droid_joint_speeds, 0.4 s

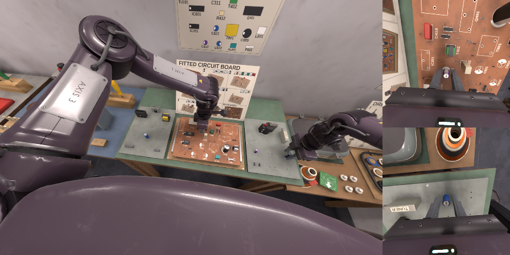R joints 99 75 -126 97 -63 -1 21, 408 -436 25, 0 0 -100, -100 0 0, 32. L joints 102 3 -128 85 -53 15 -96, 478 5 47, 0 1 -100, -100 0 0, 24. Torso joints 752. Base. Camera 123 7 635, 51 8 -85, 15 -99 0

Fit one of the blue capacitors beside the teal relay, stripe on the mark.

[0.01, 0.00, 0.00, 0.02, -0.02, -0.02, 0.01, 0.94, 0.01, 0.01, 0.01, 0.01, -0.01, 0.00, 0.00, 0.78, 0.000, 0.000, 0.000, 0.000]
